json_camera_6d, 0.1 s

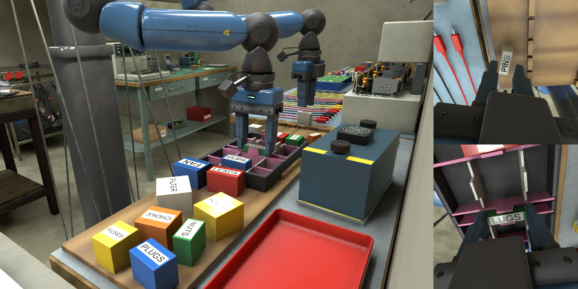R 84 1 647, 2 94 34, 82 18 -54, 54. L 271 -129 921, 3 94 34, -77 24 -59, 24. Base. Camera 281, -3 -94 -34
{"right": {"position": [0.084, 0.001, 0.647], "rotation": [0.565, -0.293, 0.772, 0.825, 0.177, -0.537], "gripper": 0.054}, "left": {"position": [0.271, -0.129, 0.921], "rotation": [0.636, 0.246, -0.731, -0.771, 0.237, -0.591], "gripper": 0.024}, "base": [0.000, 0.000, 0.000]}

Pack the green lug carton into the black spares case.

{"right": {"position": [0.084, 0.001, 0.647], "rotation": [0.565, -0.294, 0.771, 0.825, 0.172, -0.538], "gripper": 0.052}, "left": {"position": [0.271, -0.130, 0.920], "rotation": [0.636, 0.245, -0.732, -0.771, 0.237, -0.591], "gripper": 0.024}, "base": [0.000, 0.000, 0.000]}
